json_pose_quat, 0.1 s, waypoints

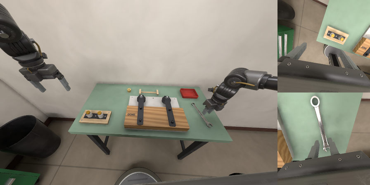R 456 -499 913, 0 0 -100, 12 -99 0, 31. L 504 383 1145, 0 0 -100, 0 -100 0, 110. Base. Camera 132 -6 1454, 71 -5 -70, -7 -100 0
{"right": {"position": [0.456, -0.499, 0.913], "rotation": [0.002, 0.998, 0.059, -0.002], "gripper": 0.031}, "left": {"position": [0.504, 0.383, 1.145], "rotation": [0.000, 1.000, 0.000, 0.001], "gripper": 0.110}, "base": [0.000, 0.000, 0.000]}

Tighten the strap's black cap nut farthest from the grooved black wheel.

{"right": {"position": [0.456, -0.500, 0.896], "rotation": [0.002, 0.998, 0.064, -0.001]}}
